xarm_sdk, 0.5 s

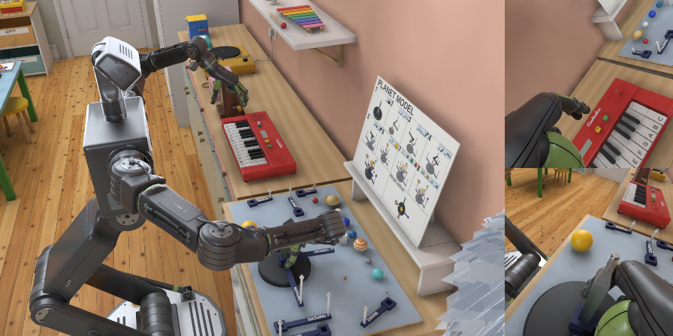R 414 -321 834, -38 2 -92, -2 100 3, 47, tips 15 14 124, 24 76 126, 6 76 125, -10 40 65, -22 39 56. L 393 310 1025, 0 0 -100, -90 43 0, 96, tips 15 12 123, 24 -105 124, 6 -106 125, -10 -40 66, -22 -39 60. Base. Camera 137 -1320 1802, 17 82 -54, 97 -23 -5
right.set_servo_cartesian([413.5, -321.0, 834.1, 178.2, -22.6, -178.1])
right.set_gripper_position(416)
right.move_thumb(15.4, 13.8, 124.3)
right.move_index(23.6, 76.0, 125.7)
right.move_middle(6.4, 75.6, 125.0)
right.move_ring(-10.1, 40.3, 64.7)
right.move_little(-21.9, 39.5, 56.5)
left.set_servo_cartesian([393.0, 309.6, 1024.7, -180.0, 0.2, -115.4])
left.set_gripper_position(850)
left.move_thumb(15.1, 12.3, 123.0)
left.move_index(23.9, -105.4, 124.3)
left.move_middle(6.1, -106.2, 125.3)
left.move_ring(-10.1, -40.3, 65.9)
left.move_little(-21.7, -38.9, 59.6)
base.move(0.0, 0.0, 0.0)

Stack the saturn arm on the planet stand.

right.set_servo_cartesian([413.4, -321.0, 869.7, 178.1, -22.5, -178.1])
right.set_gripper_position(379)
right.move_thumb(14.8, 17.9, 124.3)
right.move_index(23.6, 75.8, 125.7)
right.move_ring(-10.3, 40.1, 66.2)
right.move_little(-21.4, 39.5, 59.6)
left.set_servo_cartesian([392.9, 309.6, 1024.7, -180.0, 0.1, -115.3])
left.move_thumb(15.0, 12.0, 123.1)
left.move_index(23.1, -105.7, 124.2)
left.move_middle(6.2, -106.2, 125.3)
left.move_ring(-10.1, -40.4, 66.5)
left.move_little(-21.3, -38.7, 59.8)
